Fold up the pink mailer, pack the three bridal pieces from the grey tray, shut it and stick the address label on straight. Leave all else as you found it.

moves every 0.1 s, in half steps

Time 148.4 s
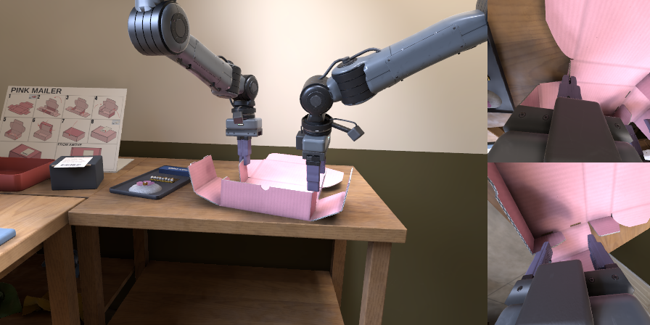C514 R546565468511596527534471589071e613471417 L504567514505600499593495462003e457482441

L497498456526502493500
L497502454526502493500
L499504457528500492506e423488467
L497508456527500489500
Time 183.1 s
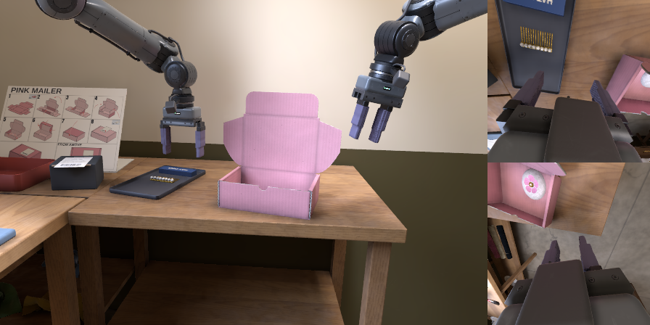C514 R569536456480598507596518519040e640451405 L458559509501600502594500465094e404462460

L427502573498500502500
L435512566498500502500
L445530558498502502500
L463544539
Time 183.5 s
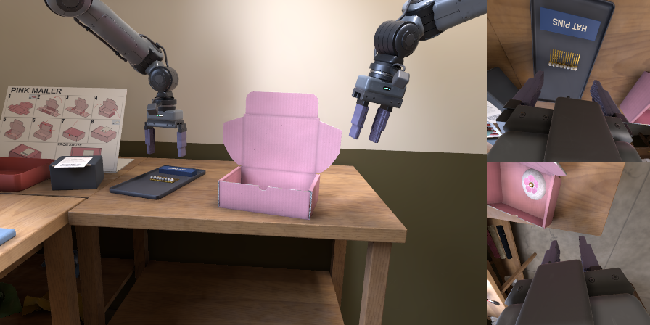C514 R568537456480598507596518519040e640451405 L445563523500600500593500464094e405460467

L486550518
L497542504
L500520498
hold
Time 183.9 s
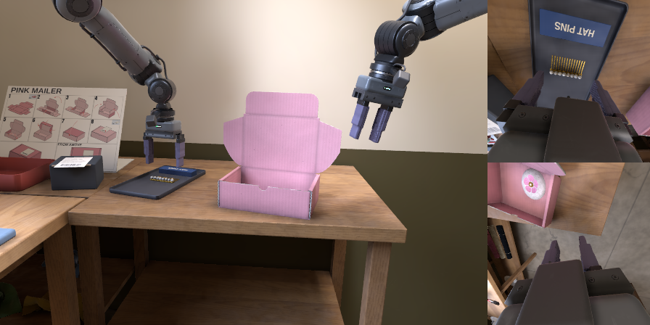C514 R569536456480598507596518519040e640451405 L444570524500600500593500464094e409462469

hold
hold
hold
L498522502500506500500
L496546501500512500500
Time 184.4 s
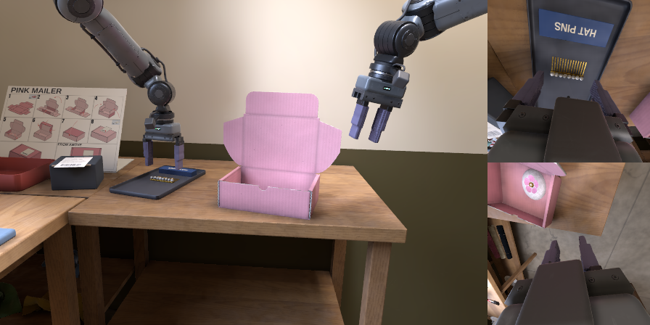C514 R568537456480598507596518519040e640451405 L443574524500600500592500461094e409462469

L500548502500510500500
L500538502500506500500
L500530502
L498524500
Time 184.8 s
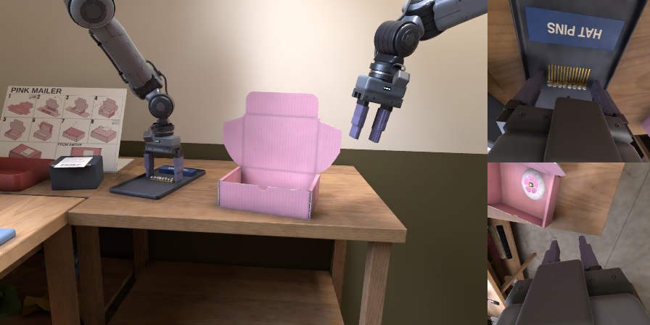C514 R569536456480598507596518519040e640451405 L443582524500600500590500457094e415465471

L500514498
hold
hold
L500482500
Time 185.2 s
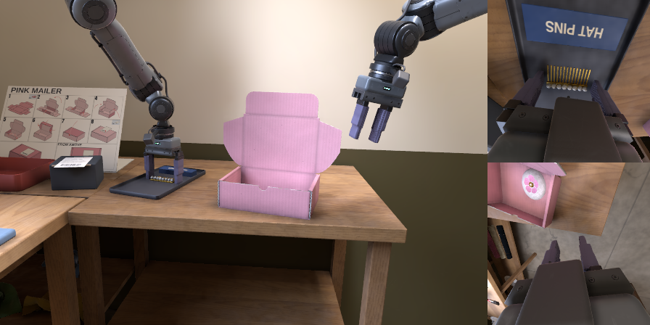C514 R569537456480598507596518519040e640451405 L443583524500600500590500457094e416465471

L500464502500498500500
L495454503500494500500
L495460505500490500500
L497494505500488500500
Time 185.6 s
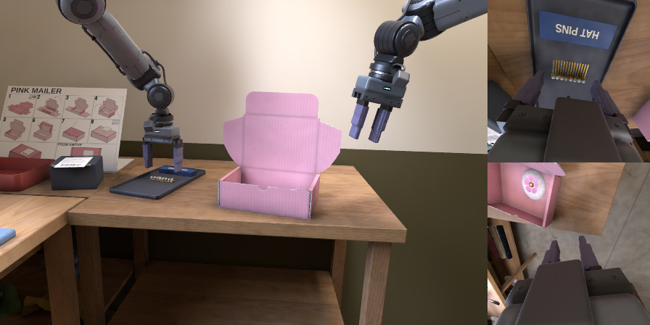C514 R568536456480598507596518519040e640451405 L443574525500600500592500461094e411463470

L500526502500490500500
L502534500
L500530500
L498524502
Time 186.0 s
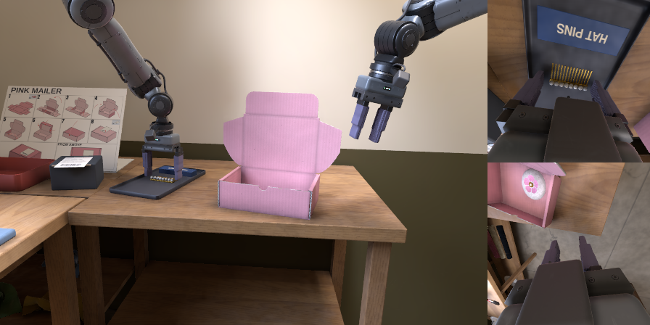C514 R569536456480598507596518519040e640451405 L442581525500600500594500465094e415465471

L500520500
hold
L500502500
L500502500
hold
L500502500500500500483
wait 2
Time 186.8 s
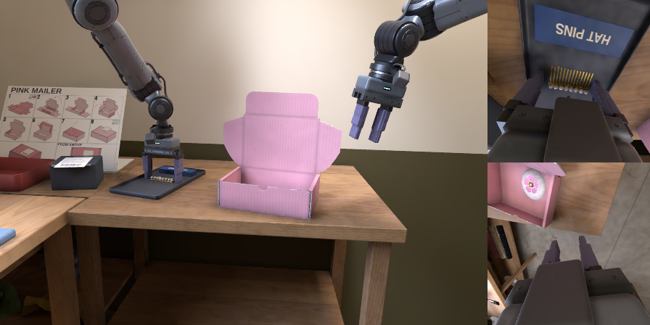C514 R569536456480598507596518519040e640451405 L442583525500600500594500465094e417466471

hold
hold
hold
L500498498
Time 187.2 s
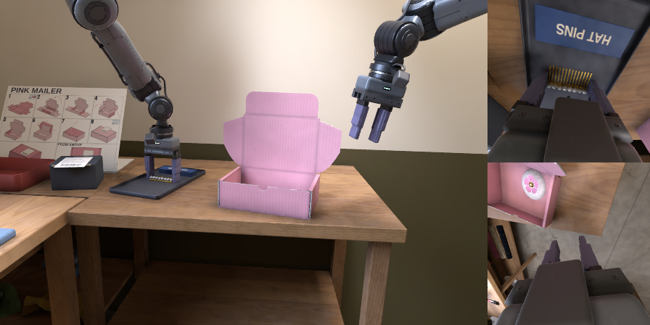C514 R569537456480598507596518519040e640451405 L442583525500600500594500465080e417466471

L500476498e480488500
L500448500500500500497
L500428500
R500500500 L506420493
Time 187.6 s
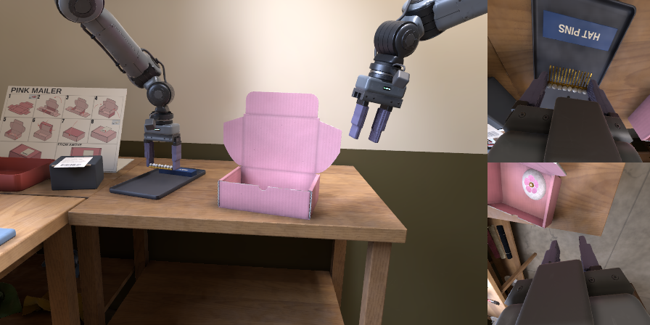C514 R569536456480598507596518519040e640451405 L443571525500600500594500465080e410462470

L521428476
L540442455
L558468437498498500500
L568490429
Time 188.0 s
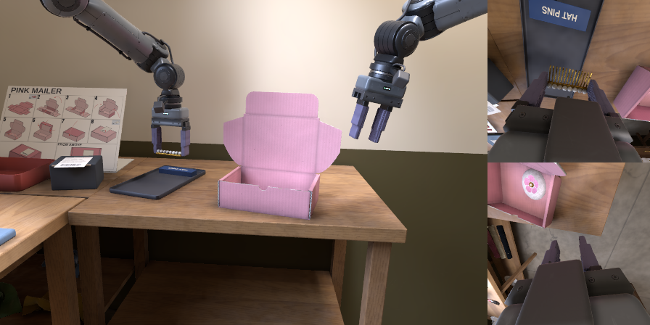C514 R569536456480598507596518519040e640451405 L452560514500600500594500466080e404460464

L575500426
L574502428
L578502433500498500500
L581500435
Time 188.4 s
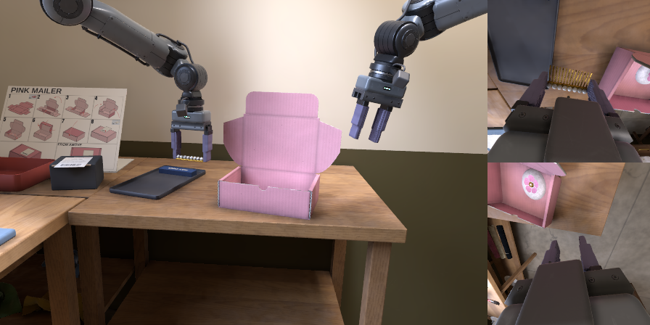C514 R569536456480598507596518519040e640451405 L467560500500600500594500467080e408465458

L584502440
L585502444
L589502447
L589502447
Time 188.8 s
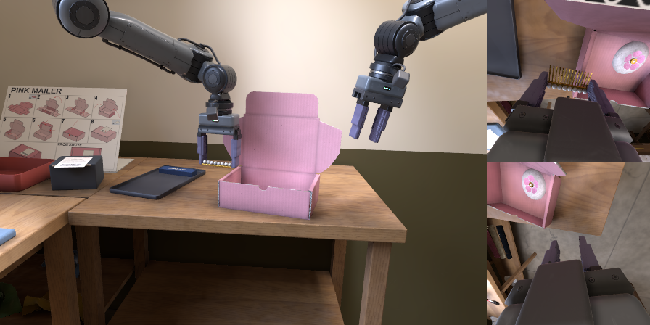C514 R569536456480598507596518519040e640451405 L489561486500600500594500467080e418472453

L588502449e551524492
L588502449e552522497
L588500449e554520495
L584500450e554518497
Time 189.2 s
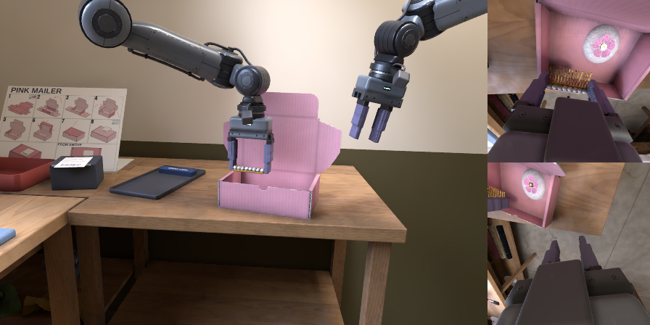C514 R569536456480598507596518519040e640451405 L509561474500600500594500467080e430477451

L570500458
L549502470
L526500485
hold
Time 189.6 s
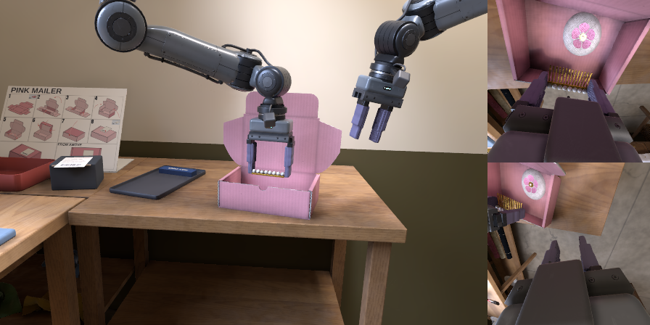C514 R569536456480598507596518519040e640451405 L518561469500600500594500467080e438479451

hold
hold
L500526500500498500500
L500552500
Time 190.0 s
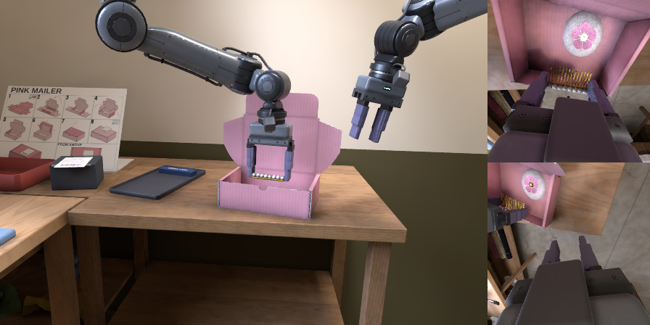C514 R569536456480598507596518519040e640451405 L518565469500600500595500468080e438479453

L498568502
L498572500
L500560500
L502542500
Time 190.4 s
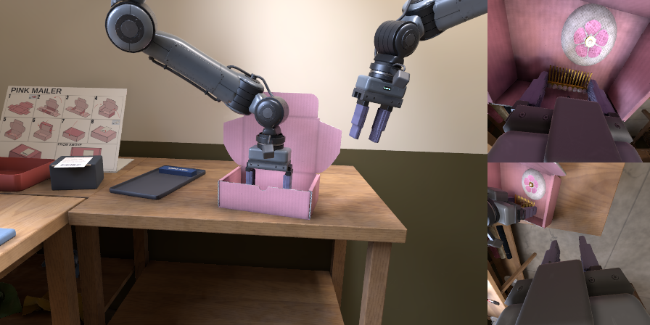C514 R569536456480598507596518519040e640451405 L518579469500600500595500468080e442479458

L500528500
L498520500
L500512500
hold
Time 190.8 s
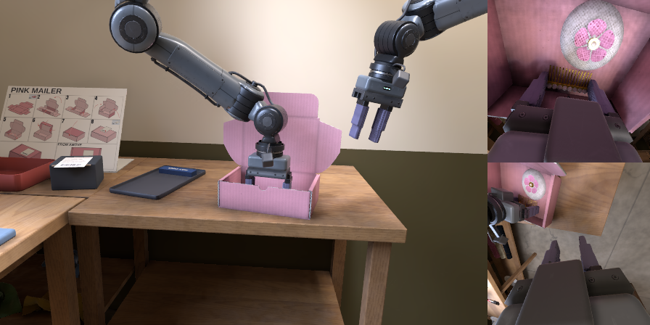C514 R569536456480598507596518519040e640451405 L518583469500600500595500468080e444479459

hold
hold
L500500500
hold
hold
hold
L500500500500500500513
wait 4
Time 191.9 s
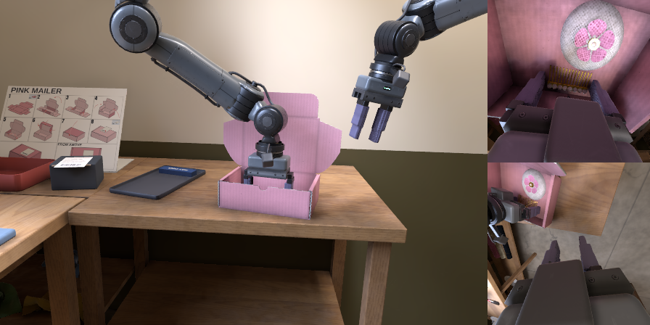C514 R569536456480598507596518519040e640451405 L518583469500600500595500468093e444479459

hold
L500490500
L500466498
L500442498
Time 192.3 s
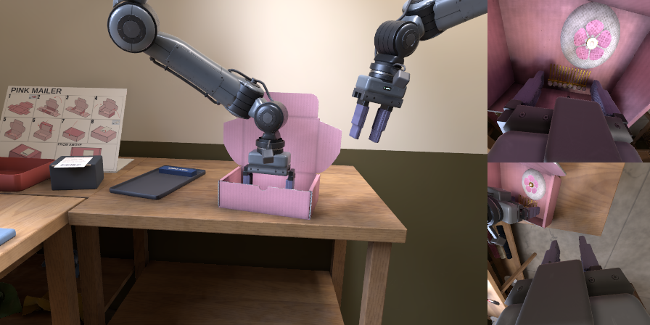C514 R569536456480598507596518519040e640451405 L518580469500600500595500468093e442479458

L498420498
L491412504500504500500
L472424519500514498500
L448446534502524498500e455490491
